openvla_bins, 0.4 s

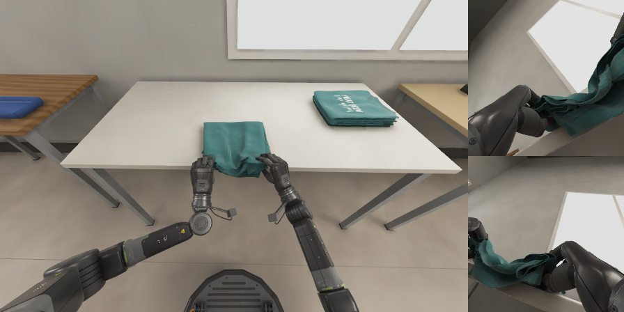R 97 21 621, -56 -45 69, 1 -84 -54, 2, tips 17 41 123, 22 58 126, 4 58 125, -13 53 122, -27 54 109. L -90 20 625, 1 -54 84, 0 84 54, 3, tips 15 -38 124, 16 -56 125, 4 -56 125, -13 -49 122, -28 -51 109. Base. Head 0 42. Camera 1309, 0 -67 -75

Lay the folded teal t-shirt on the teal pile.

134 117 120 114 128 128 0 128 128 128 128 128 128 128 128 128 128 128 128 128 128 128 121 118 121 114 128 128 0 128 128 128 128 128 127 128 128 128 128 128 128 128 129 128 128 128 128 128 128
